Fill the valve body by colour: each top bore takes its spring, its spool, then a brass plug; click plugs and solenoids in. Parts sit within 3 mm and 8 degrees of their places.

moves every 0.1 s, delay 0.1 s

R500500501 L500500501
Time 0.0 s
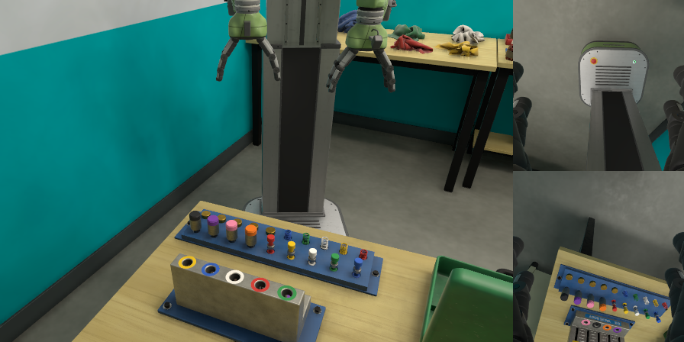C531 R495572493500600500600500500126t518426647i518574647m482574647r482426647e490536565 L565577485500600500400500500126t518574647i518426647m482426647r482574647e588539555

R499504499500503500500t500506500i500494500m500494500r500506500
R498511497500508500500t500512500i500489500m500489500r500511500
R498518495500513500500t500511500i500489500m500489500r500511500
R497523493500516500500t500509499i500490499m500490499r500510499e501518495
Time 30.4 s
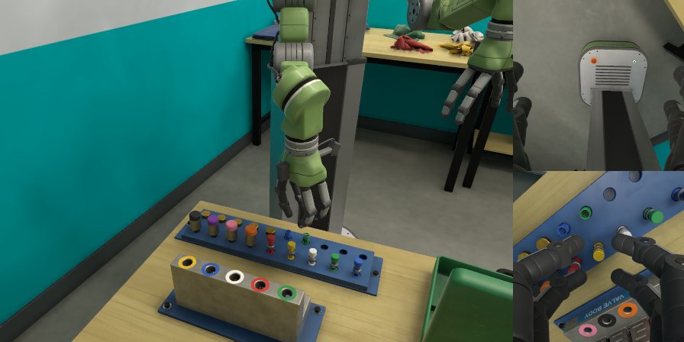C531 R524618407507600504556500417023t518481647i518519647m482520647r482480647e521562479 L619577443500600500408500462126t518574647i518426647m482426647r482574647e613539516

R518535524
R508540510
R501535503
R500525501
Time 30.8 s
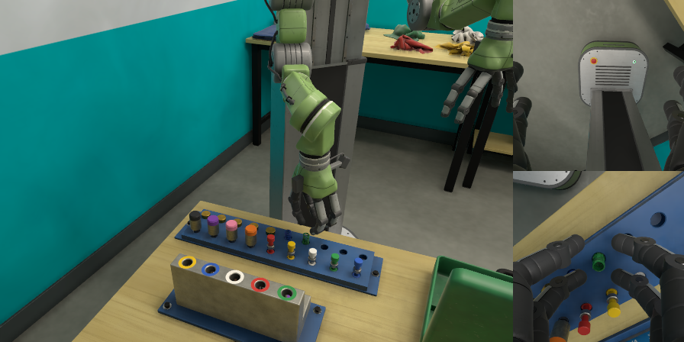C531 R531633416507600505556500417023t518481647i518519647m482520647r482480647e521565489 L619577443500600500408500462126t518574647i518426647m482426647r482574647e613539516

R500512500
R500504501
hold
hold
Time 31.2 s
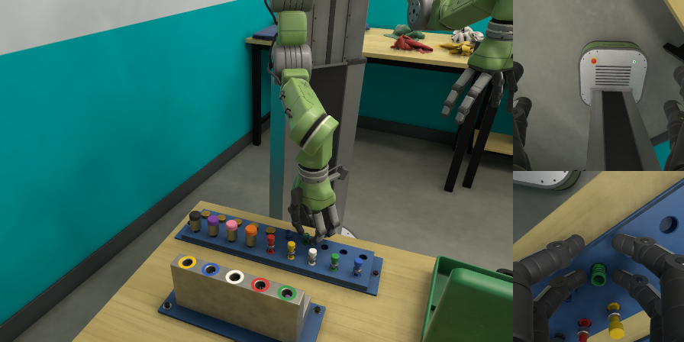C531 R531638416507600505555500417023t518481647i518519647m482520647r482480647e521565489 L619577443500600500408500462126t518574647i518426647m482426647r482574647e613539516

R499500501t500503500i500497500m500497500r500504500
Rt500506500i500495500m500495500r500506500
R499500500500499500500i500495500m500495500
Rt500506500i500495500m500495500r500506500
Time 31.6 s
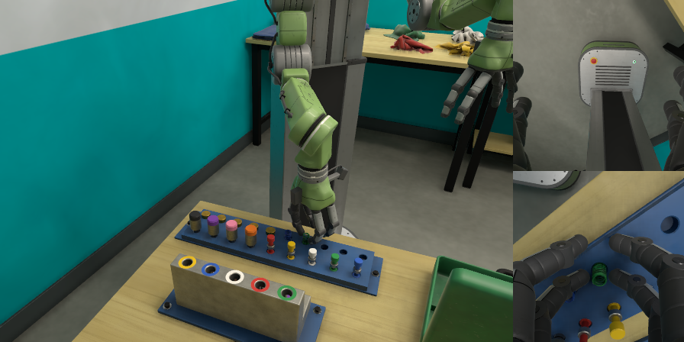C531 R530638416508600505556500417016t518485647i518516647m482516647r482484647e521565489 L619577443500600500408500462126t518574647i518426647m482426647r482574647e613539516

R499499501500498500500t500506500i500495500m500495500r500506500
Rt500506500i500495500m500499500r500501500
R500500501500499500500t500506500i500495500r500501499
R500500501500499500500t500505500i500495500
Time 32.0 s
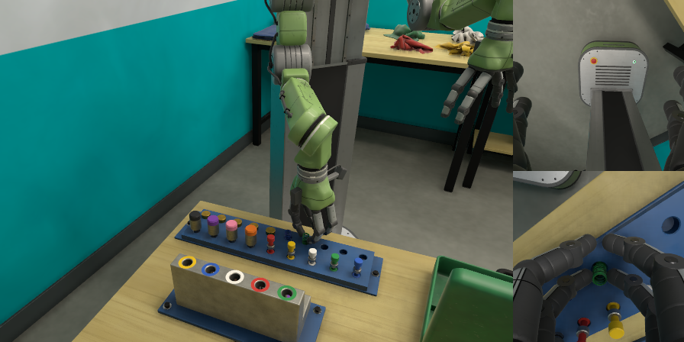C531 R530638416507600505557500418004t518491647i518511647m482515648r482487648e521565489 L619577443500600500408500462126t518574647i518426647m482426647r482574647e613539516

R500500501500498500500i500495500m500499499r500501499
Rt500502499i500497499m500495499r500505499
R500499501t500506497i500492496m500489496r500511496
R500498500t500503498i500495497m500493498r500507498
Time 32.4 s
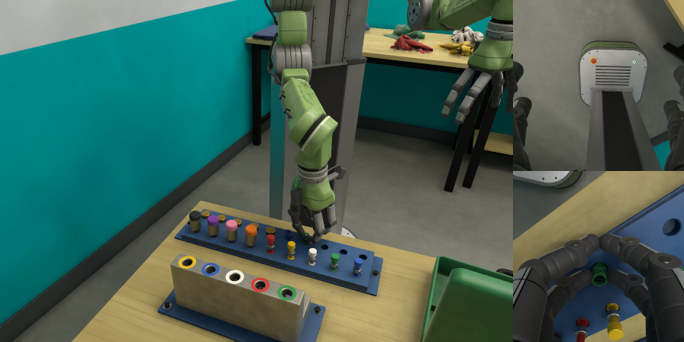C531 R530638416507600505559500419000t518495647i518508647m482514647r482487647e521565489 L619577443500600500408500462126t518574647i518426647m482426647r482574647e613539516

R500496500i500496498
R500493501
R500484501
R499474500
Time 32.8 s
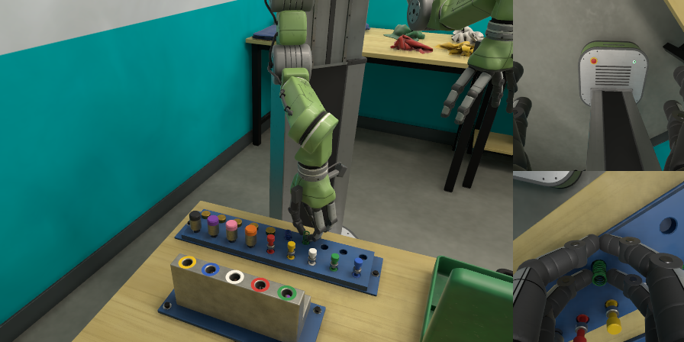C531 R530636416507600505559500419000t518495647i518508646m482514647r482487647e521565489 L619577443500600500408500462126t518574647i518426647m482426647r482574647e613539516

R498463496
R497456489
R494461475
R490471461
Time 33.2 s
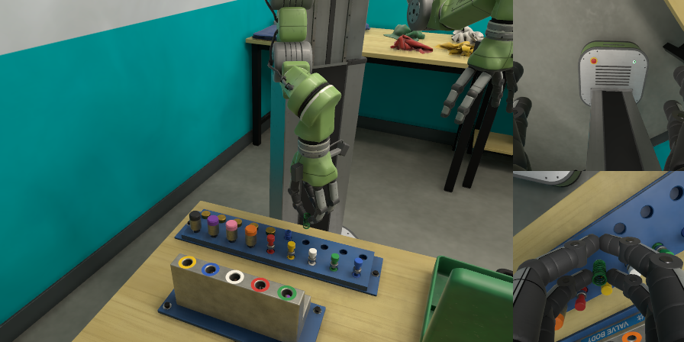C531 R529620412507600505559500419000t518495646i518508646m482514647r482487647e521563487 L619577443500600500408500462126t518574647i518426647m482426647r482574647e613539516

R488481453
R487486450i500497498
R487488450
R486488450
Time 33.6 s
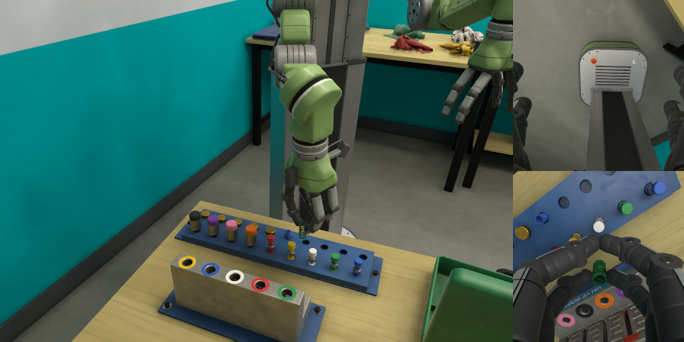C531 R524613393508600506559500419000t518495646i518508646m482514647r482487647e521561468 L619577443500600500408500462126t518574647i518426647m482426647r482574647e613539516

R486488451
R486487451
R487488451
R488491454
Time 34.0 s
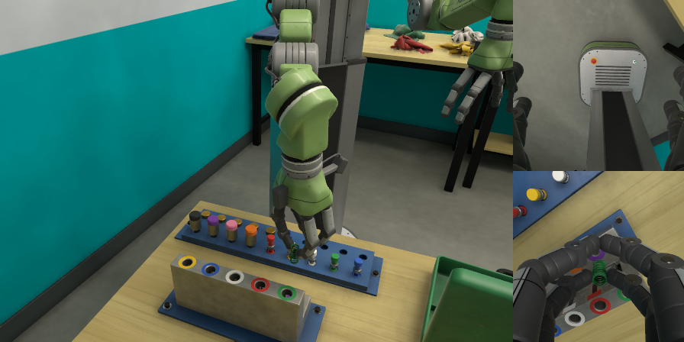C531 R518608372507600506559501419000t518495646i518508646m482514647r482487647e519555447 L619577443500600500408500462126t518574647i518426647m482426647r482574647e613539516

R492500467
R496509483
R499509495
hold
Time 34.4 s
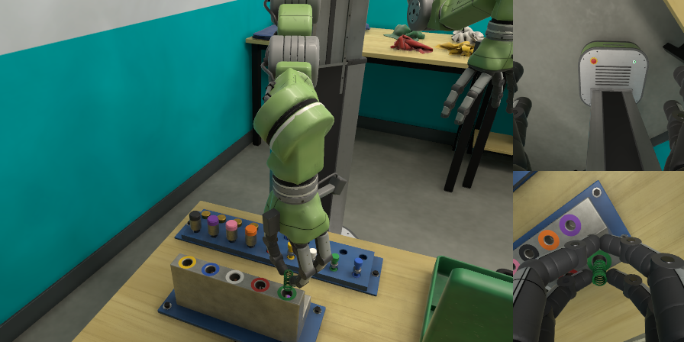C531 R515610359507600506559501419000t518495646i518508646m482514647r482487647e517548433 L619577443500600500408500462126t518574647i518426647m482426647r482574647e613539516

hold
hold
hold
R500503501
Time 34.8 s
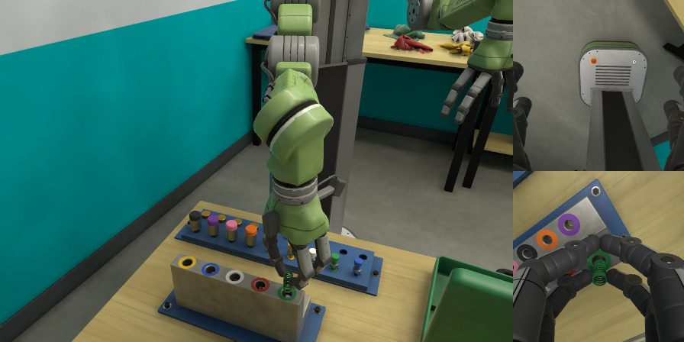C531 R515610359507600505559500419000t518495646i518508646m482514647r482487647e517549433 L619577443500600500408500462126t518574647i518426647m482426647r482574647e613539516

R500506502
R500509502
R500510502
R500510501
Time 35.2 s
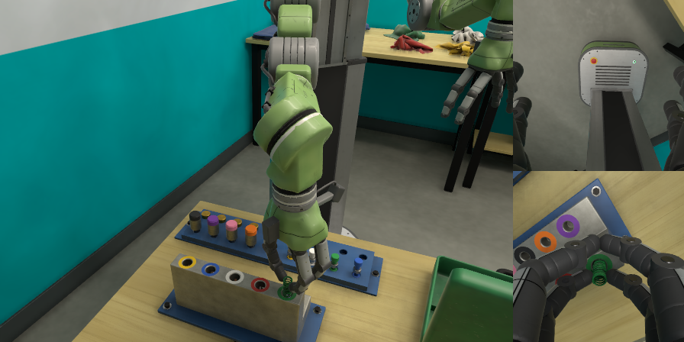C531 R515613359507600506559500419000t518495646i518508646m482514647r482487647e517549433 L619577443500600500408500462126t518574647i518426647m482426647r482574647e613539516

R500509501
hold
hold
hold
